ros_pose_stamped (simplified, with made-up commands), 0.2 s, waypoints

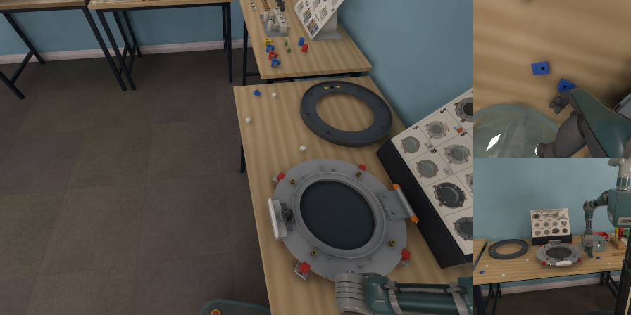R 151 -365 851, -22 -90 -39, 11 37 -92, 65, tips 15 6 124, 24 88 125, 6 84 125, -10 40 66, -21 39 59. Base. Camera 123 5 1599, 57 7 -82, 13 -99 0
pose: {position: {x: 0.1512, y: -0.3654, z: 0.8507}, orientation: {x: -0.106, y: -0.826, z: 0.550, w: 0.063}}
gripper: {position: 0.0653}
thumb: {thumb_x: 0.0149, thumb_y: 0.0057, thumb_z: 0.1243}
index: {index_x: 0.0237, index_y: 0.0879, index_z: 0.1254}
middle: {middle_x: 0.0060, middle_y: 0.0843, middle_z: 0.1250}
ring: {ring_x: -0.0098, ring_y: 0.0402, ring_z: 0.0663}
little: {little_x: -0.0209, little_y: 0.0394, little_z: 0.0593}
base: {forward: 0.0000, left: 0.0000, turn_left: 0.000}

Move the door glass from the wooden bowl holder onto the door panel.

pose: {position: {x: 0.1511, y: -0.3664, z: 0.8518}, orientation: {x: -0.106, y: -0.825, z: 0.551, w: 0.064}}
gripper: {position: 0.0678}
thumb: {thumb_x: 0.0150, thumb_y: 0.0052, thumb_z: 0.1243}
index: {index_x: 0.0234, index_y: 0.0885, index_z: 0.1254}
middle: {middle_x: 0.0060, middle_y: 0.0880, middle_z: 0.1252}
ring: {ring_x: -0.0099, ring_y: 0.0402, ring_z: 0.0666}
little: {little_x: -0.0206, little_y: 0.0394, little_z: 0.0593}
